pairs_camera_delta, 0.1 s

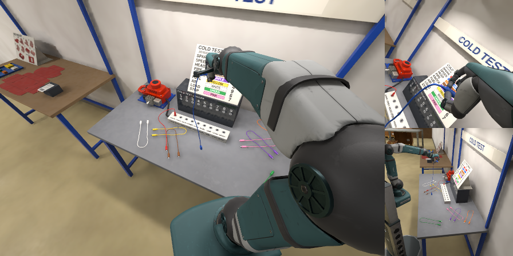R 65 -218 635, -9 31 95, -3 -95 31, 1, tips 17 35 106, 20 57 107, 7 45 63. Base. Head -15 49. Camera 856, 0 -66 -75

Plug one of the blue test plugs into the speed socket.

position x=-45 y=+17 z=+23 rotation rx=+1.0 ry=-3.3 rz=-3.1 grip=-1 thumb thumb_x=+4 thumb_y=+16 thumb_z=-8 index index_x=+2 index_y=-15 index_z=-11 middle middle_x=+0 middle_y=+0 middle_z=+0 | base forward=+0 left=+0 turn_left=+0.0 | head pan=+0.0 tilt=+0.1
